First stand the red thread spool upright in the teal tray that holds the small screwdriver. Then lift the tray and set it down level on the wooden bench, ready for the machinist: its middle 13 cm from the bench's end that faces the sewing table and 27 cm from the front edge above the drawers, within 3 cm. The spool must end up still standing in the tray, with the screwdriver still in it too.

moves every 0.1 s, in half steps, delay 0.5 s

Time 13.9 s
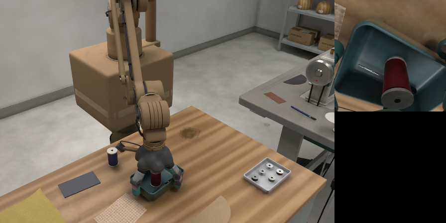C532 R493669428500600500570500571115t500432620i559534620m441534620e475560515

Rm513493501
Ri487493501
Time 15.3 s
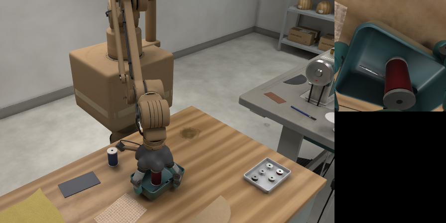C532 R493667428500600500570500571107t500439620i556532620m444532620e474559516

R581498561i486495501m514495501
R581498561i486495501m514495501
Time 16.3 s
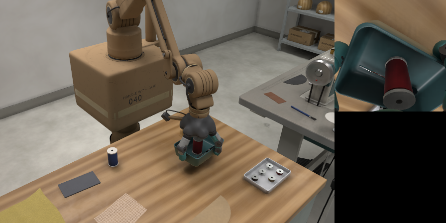C532 R527658454500600500570501571107t500439620i556532620m444532620e490545530

R511522509i485496501m514496501
R504512502i485496501m514496501
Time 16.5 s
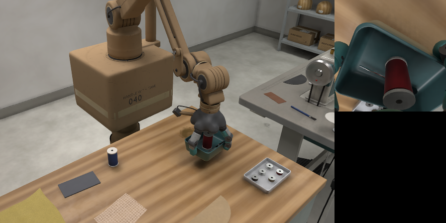C532 R536659461500600500570501571107t500439620i556532620m444532620e494544533

Ri485496501m515496501
Ri485496501m515496501
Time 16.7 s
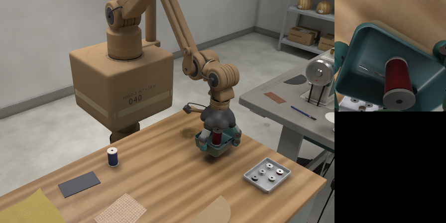C532 R544660466499600500570501571107t500439620i556532620m444532620e498544535

Ri485496501m515496501
R498502500i485496501m515496501
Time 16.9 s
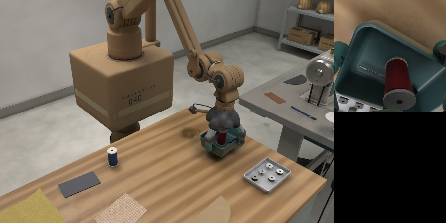C532 R547663469500600500570501571107t500439620i556532620m444532620e501546535

R498510500t500504500i485496501m515497501
R500516500i485496501m515497501
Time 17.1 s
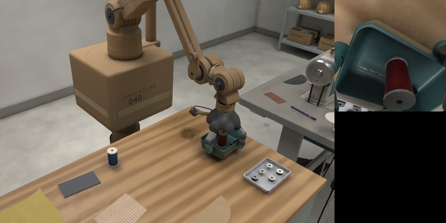C532 R548665469500600500570500571107t500439620i556532620m444532620e501547535

R500518500i485496501m515497501
R500514500i485496500m515497500
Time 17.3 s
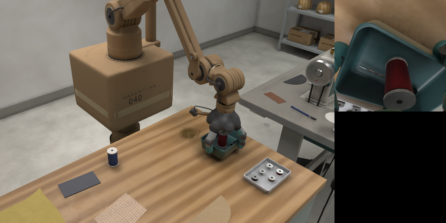C532 R548665469500600500570500571106t500439620i556532620m444532620e501547535

R500508500i484496500m515497500
Ri484496500m515497500
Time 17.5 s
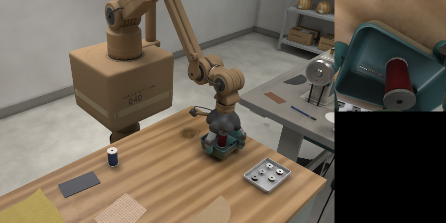C532 R548666469500600500570500571106t500439620i556532620m444532620e501547535

Ri485496501m515497501
Ri486497501m515497501
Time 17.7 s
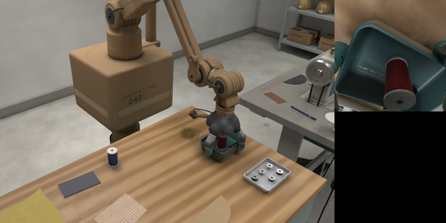C532 R548668469500600500570500571107t500439620i556532620m444532620e502549534

Rt500502500i491498501m509498501
Rt500501500i498500500m502500500
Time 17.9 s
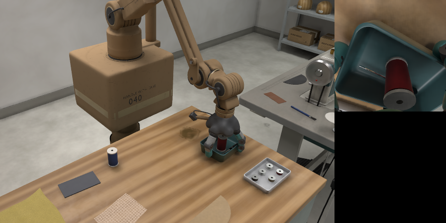C532 R548669469500600500570500571106t500439620i556532620m444532620e502550533

Rt500499500i501500500m499500500
hold
Rt500499500
Rt500498500i500500501m499500500
Rt500495500i503502500m497502500
Rt500490500i507504500m492504500
Rt500490500i509505499m492505500
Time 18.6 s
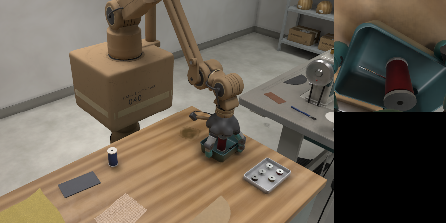C532 R548669469500600500570500571110t500437620i558533620m442533620e502550533

Ri505503500m495503500
Ri501501500m499500500
hold
R498492502t500496500i502501500m498501500
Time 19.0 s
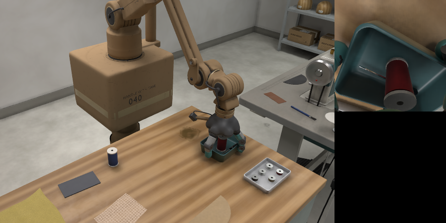C532 R548669469500600500570500571112t500436620i559534620m442534620e502550533

R498476502t500494500i504502500m495503500
R500454500t500495500
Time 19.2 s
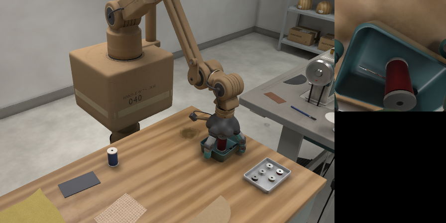C532 R548670469500600500570500571125t500429620i564537620m436537620e502550533

R500426500
R495410508
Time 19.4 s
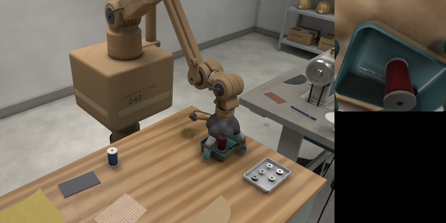C532 R548669469500600500570500571130t500426620i566538620m434538620e502550533

R484404521
R475410536
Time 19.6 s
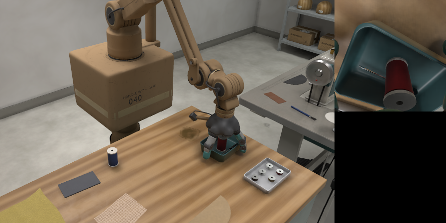C532 R548669469500600500570500571130t500425620i566538620m435538620e502550533

R463426551
R461444557
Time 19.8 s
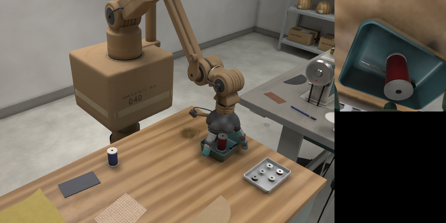C532 R548664469500600500570500571133t500420620i569540619m430540619e501547535

R466464547
R477480530
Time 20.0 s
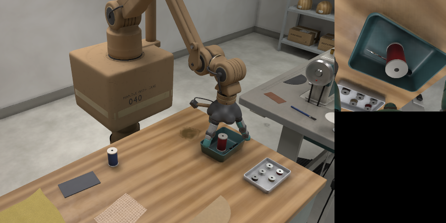C532 R547655470500600500570500571133t500420620i569540620m430541619e499541539

R491492513
hold
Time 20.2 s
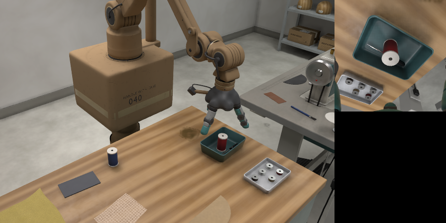C532 R545645473500600500570500571133t500420620i569540620m430541619e495533544

hold
hold
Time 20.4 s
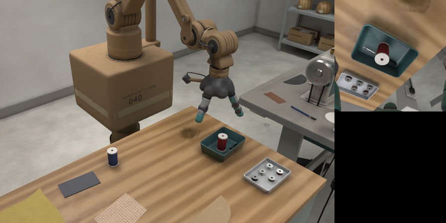C532 R540638480500600500570500571133t500420620i569540620m430540620e490526550

hold
hold
